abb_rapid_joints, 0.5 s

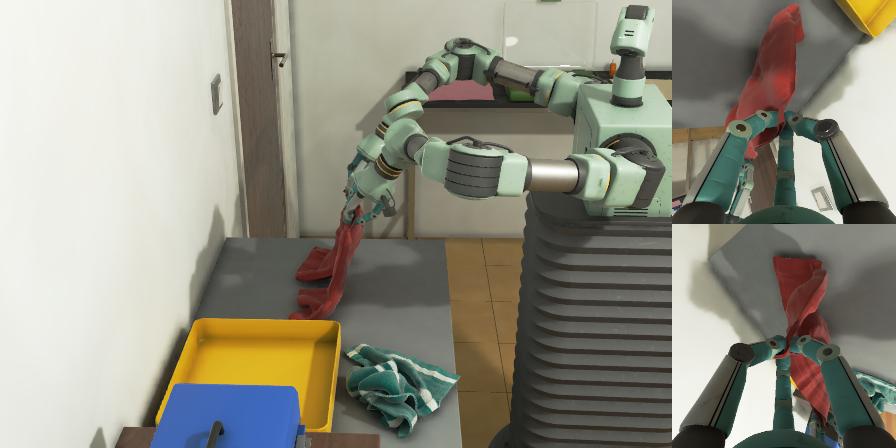R joints 103 33 -107 101 -128 68 108, 627 -112 1009, 52 17 -84, -59 78 -21, 2, tips 0 -6 147, 5 7 146, -12 6 145. L joints 105 31 -105 103 -128 73 116, 612 93 1034, 52 -17 -84, 50 85 14, 0, tips 0 6 147, 7 -8 148, -7 0 147. Torso joints 371. Base. Camera 447 1830 1891, 10 -89 -45, -99 -10 -2
T_ROB_R: MoveAbsJ [103.2,32.5,-107.0,100.6,-128.1,67.8,107.6], vmax, fine, tool0;
T_ROB_R: g_MoveTo 2.5;
T_ROB_R: Set_thumb [0.0,-5.6,146.8];
T_ROB_R: Set_index [5.2,7.3,146.1];
T_ROB_R: Set_middle [-12.0,5.7,145.2];
T_ROB_L: MoveAbsJ [105.4,31.0,-104.9,103.1,-128.4,72.5,116.4], vmax, fine, tool0;
T_ROB_L: g_MoveTo 0.0;
T_ROB_L: Set_thumb [0.0,6.1,147.1];
T_ROB_L: Set_index [6.9,-7.8,147.8];
T_ROB_L: Set_middle [-6.7,-0.5,147.5];
Set_torso [370.9];
Set_base [0.0,0.0,0.0];

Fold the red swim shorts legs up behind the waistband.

T_ROB_R: MoveAbsJ [100.4,34.7,-109.5,109.8,-135.0,68.4,116.4], vmax, fine, tool0;
T_ROB_R: g_MoveTo 35.7;
T_ROB_R: Set_thumb [0.0,23.3,125.1];
T_ROB_R: Set_index [-26.0,-14.8,115.1];
T_ROB_R: Set_middle [21.5,-12.3,116.9];
T_ROB_L: MoveAbsJ [101.8,33.3,-106.6,113.3,-135.9,74.2,125.4], vmax, fine, tool0;
T_ROB_L: g_MoveTo 45.1;
T_ROB_L: Set_thumb [0.0,-24.4,124.8];
T_ROB_L: Set_index [-28.9,16.6,113.0];
T_ROB_L: Set_middle [29.5,17.5,112.2];
